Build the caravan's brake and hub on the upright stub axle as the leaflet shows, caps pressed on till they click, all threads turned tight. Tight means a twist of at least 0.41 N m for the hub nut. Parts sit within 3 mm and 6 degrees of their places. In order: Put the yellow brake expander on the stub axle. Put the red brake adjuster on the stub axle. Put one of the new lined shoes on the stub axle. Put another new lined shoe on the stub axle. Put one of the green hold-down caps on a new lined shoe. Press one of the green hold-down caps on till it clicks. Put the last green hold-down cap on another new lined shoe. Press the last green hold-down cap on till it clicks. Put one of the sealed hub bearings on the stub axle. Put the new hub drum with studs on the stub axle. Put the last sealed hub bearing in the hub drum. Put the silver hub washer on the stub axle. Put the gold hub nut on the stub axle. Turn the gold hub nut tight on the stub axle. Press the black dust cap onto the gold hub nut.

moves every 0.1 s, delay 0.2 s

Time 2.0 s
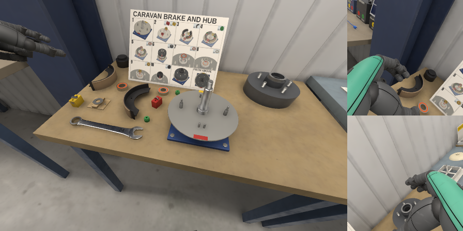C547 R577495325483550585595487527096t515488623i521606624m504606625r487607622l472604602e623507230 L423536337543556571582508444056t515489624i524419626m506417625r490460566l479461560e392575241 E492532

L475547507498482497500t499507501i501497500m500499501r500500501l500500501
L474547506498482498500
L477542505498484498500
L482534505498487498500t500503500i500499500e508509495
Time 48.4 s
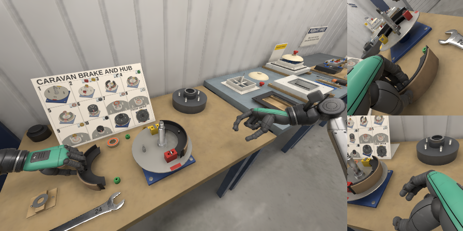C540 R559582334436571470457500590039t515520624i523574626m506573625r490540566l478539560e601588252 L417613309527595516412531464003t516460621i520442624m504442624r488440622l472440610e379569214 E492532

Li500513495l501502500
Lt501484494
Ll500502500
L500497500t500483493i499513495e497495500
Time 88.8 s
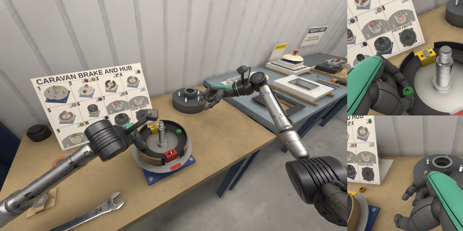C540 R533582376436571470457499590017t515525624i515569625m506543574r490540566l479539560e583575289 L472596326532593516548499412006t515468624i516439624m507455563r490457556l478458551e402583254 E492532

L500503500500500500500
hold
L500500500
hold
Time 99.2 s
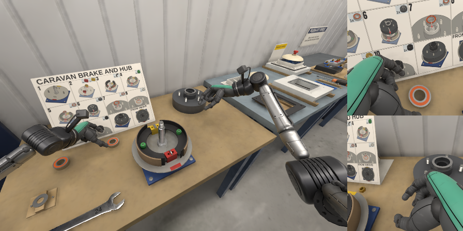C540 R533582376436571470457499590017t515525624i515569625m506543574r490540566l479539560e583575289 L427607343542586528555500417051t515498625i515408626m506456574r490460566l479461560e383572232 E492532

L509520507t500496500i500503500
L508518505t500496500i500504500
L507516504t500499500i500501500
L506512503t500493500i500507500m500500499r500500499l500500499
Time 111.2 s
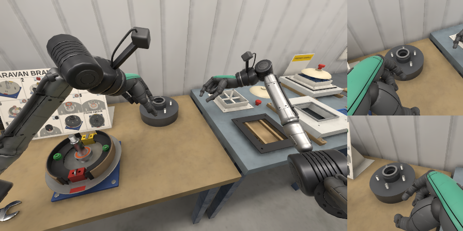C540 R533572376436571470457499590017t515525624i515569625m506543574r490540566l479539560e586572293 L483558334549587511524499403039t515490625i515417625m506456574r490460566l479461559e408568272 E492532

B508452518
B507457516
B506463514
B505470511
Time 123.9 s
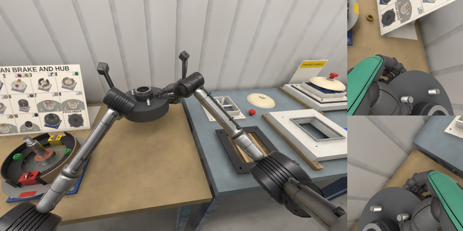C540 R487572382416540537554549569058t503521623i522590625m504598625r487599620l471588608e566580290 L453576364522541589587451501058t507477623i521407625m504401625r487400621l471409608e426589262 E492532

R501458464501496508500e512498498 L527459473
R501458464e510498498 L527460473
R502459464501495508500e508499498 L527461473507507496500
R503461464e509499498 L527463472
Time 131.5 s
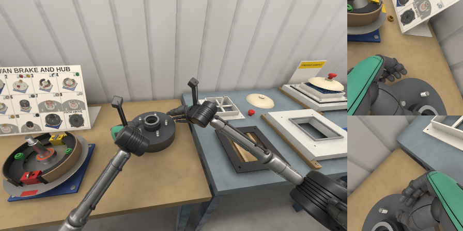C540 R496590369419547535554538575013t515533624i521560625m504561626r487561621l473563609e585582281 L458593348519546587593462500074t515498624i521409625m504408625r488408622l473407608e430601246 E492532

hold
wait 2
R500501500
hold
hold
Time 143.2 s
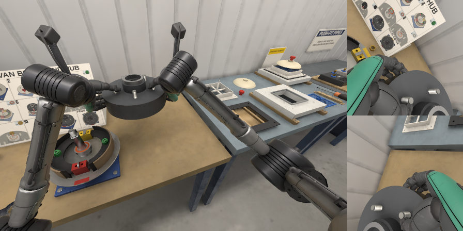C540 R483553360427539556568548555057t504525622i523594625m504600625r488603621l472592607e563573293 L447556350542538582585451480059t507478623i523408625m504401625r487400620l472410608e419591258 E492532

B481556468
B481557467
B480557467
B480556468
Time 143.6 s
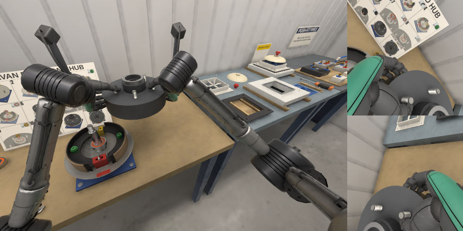C540 R483553360427539556568548555057t504525622i523594625m504600625r488603621l472592607e563573293 L447555350542538582585451480059t507478623i523408625m505401625r487400620l472410608e419591259 E492532

B481555469
B481554469
R486486491 B481553469
B482551471
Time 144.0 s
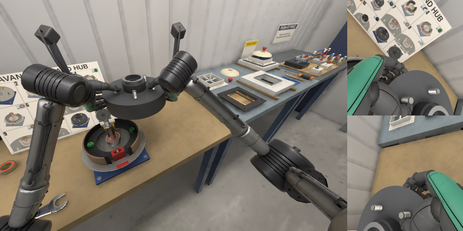C540 R483553360427539556568548555057t504525622i523594625m504600625r488603621l472592607e563573294 L447555350542538582585451480059t507478623i523408625m505401625r487400620l472410608e420591259 E492532

B483549472
B484547473
B484545474
B485542476
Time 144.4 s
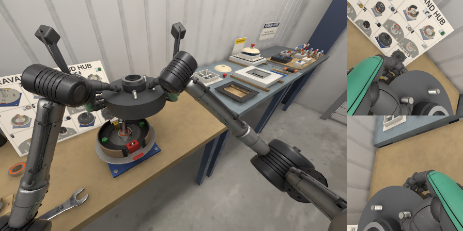C540 R483553360427539556568548555057t504525622i523594625m504600625r488603621l472592607e565573296 L447556350542538582585451480059t507478623i523408625m505401625r487400620l472410608e422591259 E492532

B486539478
B487536480
B488532482
B490528483
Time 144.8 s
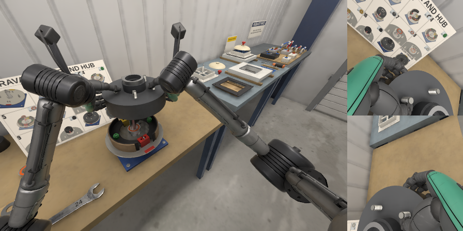C540 R483553360427539556568548555057t504525622i523594625m504600625r488603621l472592607e565573296 L447556350542538582585451480059t507478623i523408625m505401625r487400620l472410608e422591259 E492532

B491525485
L518487499 B492521488
B493517490
B495513492
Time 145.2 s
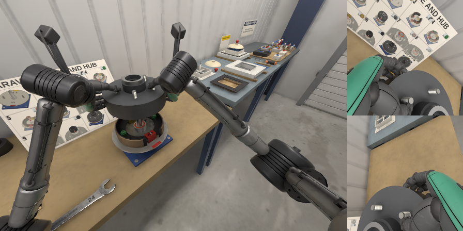C540 R483553360427539556568548555057t504525622i523594625m504600625r488603621l472592607e565573296 L447556350542538582585451480059t507478623i523408625m505401625r487400620l472410608e422591259 E492532

B497510495
B498505498
hold
hold
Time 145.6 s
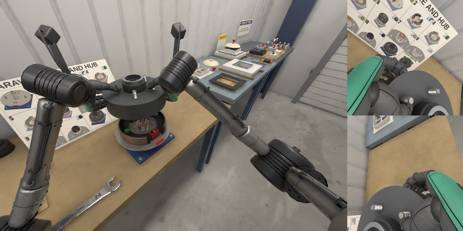C540 R483553360427539556568548555057t504525622i523594625m504600625r488603621l472592607e565573296 L447555350542538582585451480059t507478623i523408625m505401625r487400620l472410608e422591259 E492532

hold
hold
hold
R486487489 L517489496
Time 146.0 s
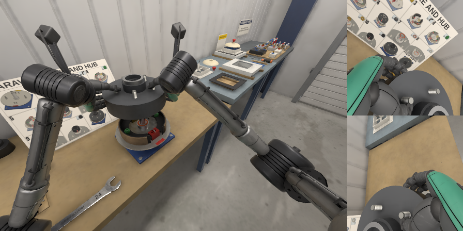C540 R483553360427539556568548555057t504525622i523594625m504600625r488603621l472592607e564573295 L447556350542538582585451480059t507478623i523408625m505401625r487400620l472410608e422590259 E492532

R488490488 L519491495506507495500
R491493487503494508500 L522494495
R491496487 L523497494506506495500
R490501488 L521502495506506495500
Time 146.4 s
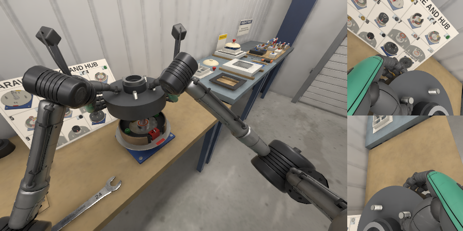C540 R484554359427539556568548555057t504525622i523594625m504600625r488603621l472592607e565574295 L448556349542538582585451479059t507478623i523408625m504401625r487400620l472410608e422591258 E492532

R487504489502495508500 L519506497
R485506490 L517509498
R484507490 L516509498
R484507490 L516509497
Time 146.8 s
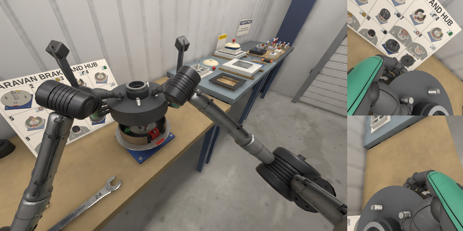C540 R485560358427538557568548555057t504525622i523594625m504601625r488603621l472592607e568577292 L449562348541538583585453479059t507478623i523408625m504401625r487400620l472410608e422594254 E492532

R485505489e503507493 L517507497
R485502490 L517504498
R485498490 L517501498e501504491
R484495491 L517497498e501503494
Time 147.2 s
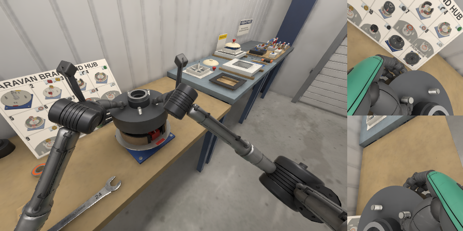C540 R485569358427538557568548555057t504525622i523594625m504600625r488603621l472592607e571581288 L449571348542538583585453479059t507478623i523408625m504401625r487400620l471410608e422598247 E492532

R484492491 L517494498e502503496
hold
hold
hold
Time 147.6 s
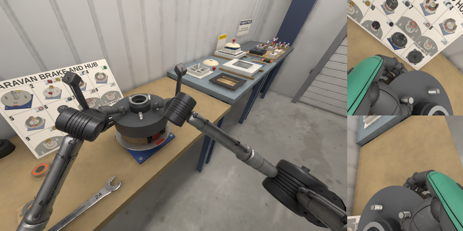C540 R485574358427538557568548555057t504525622i523594625m504600625r488603621l472592607e572582286 L449576348542538583585453479059t507478623i523408625m504401625r487400620l471410608e421599244 E492532

L517487499
R484487491503494508500 L517489499
R484489491 L517492499506506494500
R484491491 L517493499
R484490491 L517493499
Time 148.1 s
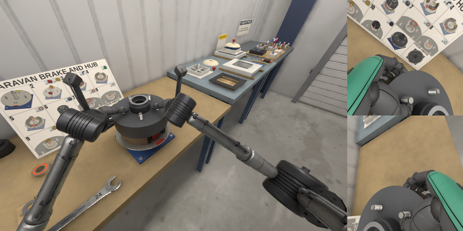C540 R485574358427538557568548556057t504525622i523594625m504600625r488603621l472592607e572583286 L449576348542538583585453479059t507478623i523408625m505401625r487400620l471410608e421599244 E492532

R484490491 L517492499
R484491491 L517493499
R484490491 L517493499
R484490491 L517493498
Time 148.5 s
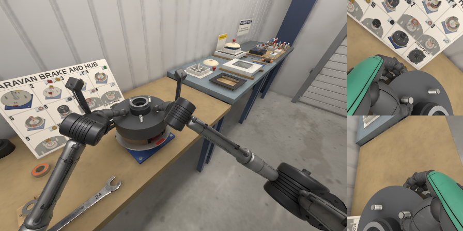C540 R485577358427537557568547556057t504525622i523594625m504601625r488603621l472592607e573584285 L449579348542537583585453478059t507478623i523408625m504401625r487400620l471410608e421600242 E492532

R484490491 L517492498
R484491491 L517492499
R484490491 L517492499
R484490491 L517493499
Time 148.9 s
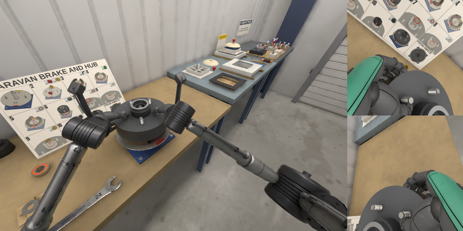C540 R485579358427538557568547556057t504525622i523594625m504601625r488603621l472592607e573585284 L449581348542537583585453478059t507478623i523408625m504401625r487400620l471410608e421600240 E492532

R484490491 L517493499
R484491491 L517493499
R484490491 L517492499
R484490491 L517492499
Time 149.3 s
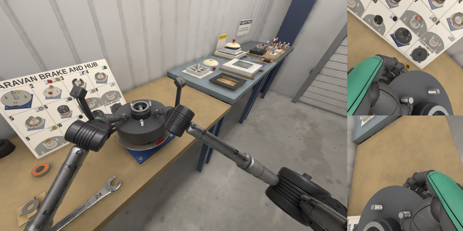C540 R485582358427538557568547556057t504525622i523594625m504601625r488603621l472592607e573586283 L449584348542537583585453478059t507478623i523408625m504401625r487400620l471410608e421601238 E492532

R483490491 L517492499
R483490491 L517492499
R484490491e500500500 L517492499e500500499
R484490491 L518492499
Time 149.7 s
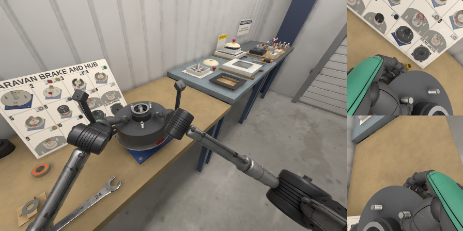C540 R485584358427537557568547556057t504525622i523594625m504601625r488603621l472592607e574586282 L449586348542537583585453478059t507478623i523408625m505401625r487400620l471410608e421601237 E492532

R484490491 L518493499r501510502l501507502
R484490490e494508494 L517493499
R484490490e492510492 L517492499
R484492491e492509492 L518493499
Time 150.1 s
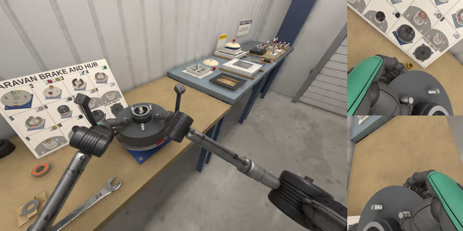C540 R485587358427537557568547556057t504525622i523594625m504600625r488603621l472592607e574587281 L449589348542537583585453478059t507478623i523408625m505401625r487400620l471410608e420601235 E492532

R484494492e495507495 L518496499
R484495491e496505496 L518497500
R501498498500500500500 L501498498500500500500
hold
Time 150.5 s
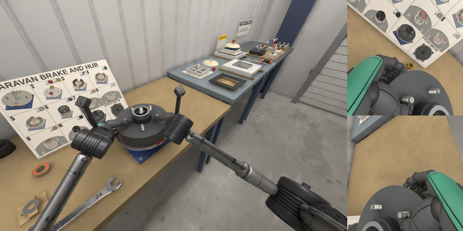C540 R485587358427536558568547557058t506525623i524594625m505600625r488603621l473592607e573589280 L449590349542536583586453477059t509478623i524408625m505401625r487400621l472410608e420602236 E492532

Lt509463487i497535494m499526497r500507501l500504501
Rt511539486i497470495m499479497r500497500l500497501
R497496496
hold
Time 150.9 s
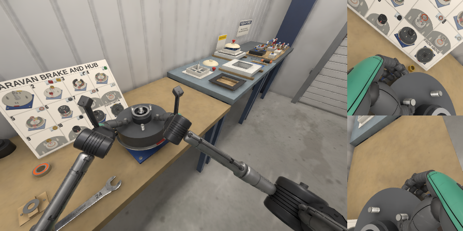C540 R486588359429538560571544555056t507520623i524588625m505594625r488597622l473586609e572590280 L448590349539538584587456480057t509482624i524413626m506407626r488406622l472415609e421602237 E492532

Rt511537487i497471496m499482498r500496500l500498500 Lt509461488i497530495m499519498l500501500
R499497498t505519497i498486500m500490500r500498500l500499500 L503497498t504481496i498514499m499510499r500502500l500501500
R502499500t500499500i500501500m500500501r500501500l500501500 L500499499t500501500i500499500m500500501r500499500l500499500
R503499501500498500500m500501500 L499498499501502500500m500499500
R503497501501498495500t501500500i500502500m500502500r500502500 L498497499499501505500t500501500i500498500m500498500r500498500l501501501
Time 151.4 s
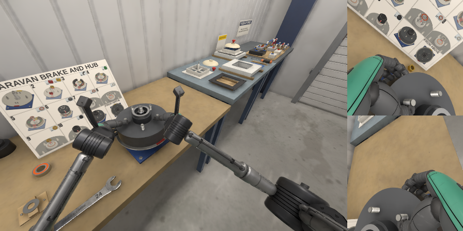C540 R486588359428537559570545556058t506518624i524588625m505594625r488597622l473587609e572590280 L448590349540537584587455479060t509484624i523412625m505406626r488405622l472414609e420602236 E492532

R502491501502499494500t501500500i500502500m500503500r500503500e501493508 L498491500499501506500t501501500i500498500m500498500r500497500l500498500
R502484501t501499500i500504500m500504500r500504500l500503500e500492509 L499484500499501503500t501502500i500497500m500497500r500496500l500496499
R502474501t505490500i499508500m499508500r500507500l500506499e498492510 L499474500t504511500i499492500m500492500r500492500l499492497
R502465500t509483500i498506500e495491512 L499465499500500500500t506515500i498494500m499494500r500494500
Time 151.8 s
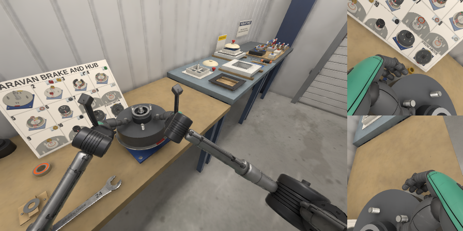C540 R487586360430541559572539558064t505515624i524590625m505597626r488600622l473588609e573588282 L447588349538541583589461478065t508487624i524410625m505404626r488403622l473413610e419601238 E492532

R501460500t508487500i498502500m499503500e492488514 L500460499t505510500i498498500m499497499r500498500l500498499
R501460500t504495500i498497500m500498500r499500500l499501500e491487515 L500459499t503503500i499503500m499502499r500502500l500500501
R500471500i499496500m500496500r499498500 L499470500i499504500m499503500r500503500
R500486500t501502501i500496500m500496500r500497500 L500487500t501498500m500504500r500504500
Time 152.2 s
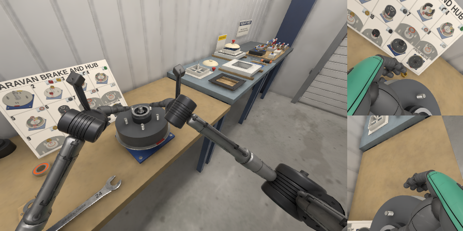C540 R488572360430541559572539558085t514500624i522596625m504603626r488606622l473592608e571585286 L447574349538541583589461478083t514500624i522405625m505398625r488397622l472407607e420599245 E492532

Ri500497500m500496500r500496500 L500496500i500502500m500504500r500504500
Rm500496500r500496500 Li500501500m500505500r500504500
Rm500496500r500496500 Lm500504500r500504500
Rm500496500r500496500 Lm500504500r500504500
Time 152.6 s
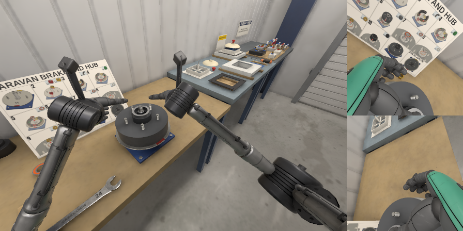C540 R488566360430541559572539558078t515502625i521592625m504598626r488602622l472593608e569582289 L447568349538541583589461478077t515498624i521408625m504403625r488402622l472407608e420596250 E492532

Rm500496500r500496500 Lm500503500r500505500
R500499500r500495500 Lr500503500
Rr500495500
Rr500496500
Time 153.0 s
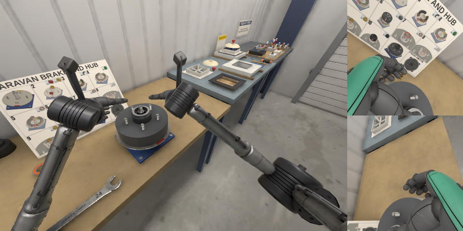C540 R488566360430541559572539558075t515502625i521591625m504592626r488596622l472593608e569582289 L447568349538541583589461478074t515498624i521408625m504408625r488408622l472407608e420596250 E492532

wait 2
E502501
E514506
E530513
E537517
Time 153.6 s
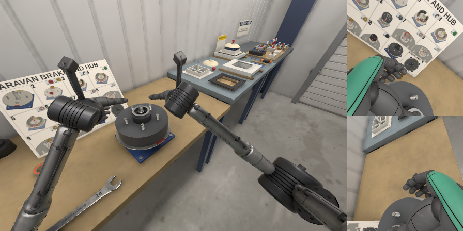C540 R488566360430541559572539558075t515502625i521591625m504592626r488592622l472593608e569582289 L447568349538541583589461478074t515498624i521408625m504408625r488408622l472407608e420596250 E492532

E528513
hold
hold
hold
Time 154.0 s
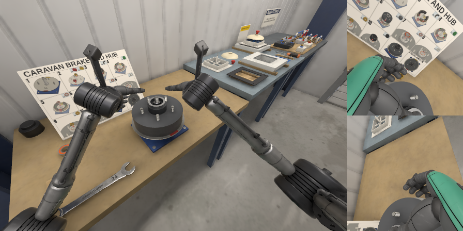C543 R504565361438541567578539549075t515502625i521591625m504592626r488592622l472593608e576581281 L462567355548541577586461467074t515498624i521408625m504408625r488408622l472407608e423595260 E499535

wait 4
Lt500502500i500498500m500499500r500502500
Lt500507500i501493500m500495500r500521496l501509503
Lt500511500i502488500m501490501r501541480l504535499
Lt500512499i502489499m502488500r502546456l507553477
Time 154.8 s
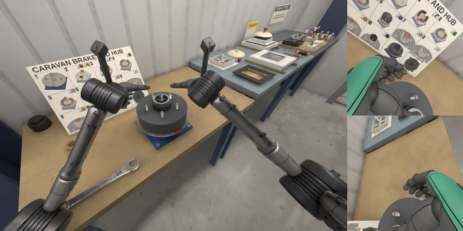C544 R506565361439541568579539547075t515502625i521591625m504592626r488592622l472593608e577581279 L464567356550541577585461466076t515499624i521407626m504408625r488410622l472407608e424595262 E500536

Lm502491500r502529454l505541455
Lm501495499r501509469l501517456
Lr501501489l500500475
Ll501499494
